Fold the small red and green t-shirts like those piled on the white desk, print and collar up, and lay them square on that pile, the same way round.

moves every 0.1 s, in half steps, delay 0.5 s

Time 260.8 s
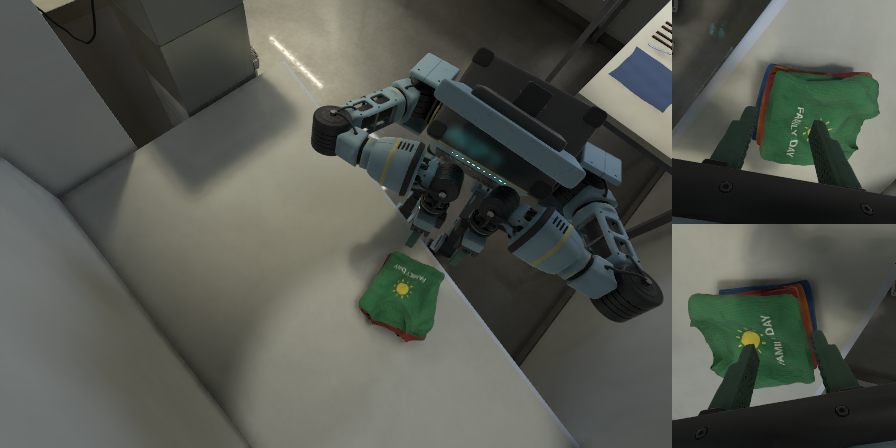C567 R570728339490597478543524587050e511686392 L598728325489597479457476413050e666678291

L500500500
hold
R498500501
hold
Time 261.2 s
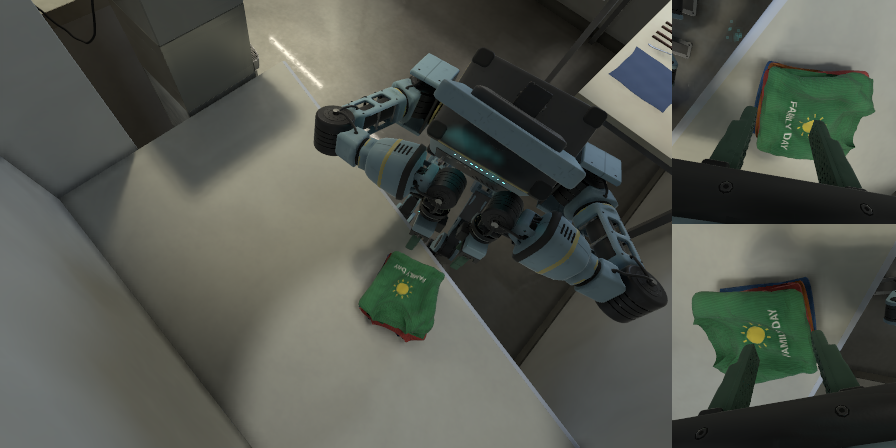C567 R569724337491598483544519588050e512685392 L597725323491598483456481412050e667678291

R497502499
hold
R500500500
hold
R496502497 L499502494
R487508491502500499500 L499506483502500499500
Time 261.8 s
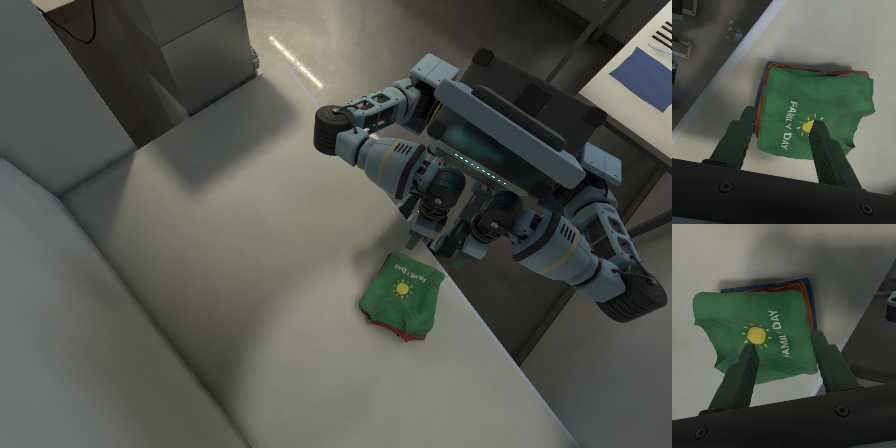C567 R568724337491598483544519588050e512685392 L597724323491598483456481412050e666678291

R477512484504500498497 L500512471504500498497
R470514479504500498500 L499516465504500498500
R464518475505500497500 L498516459504500498497
R460520472505500497500 L498518450505500497500
R457520470505500497497 L498520445505500496500
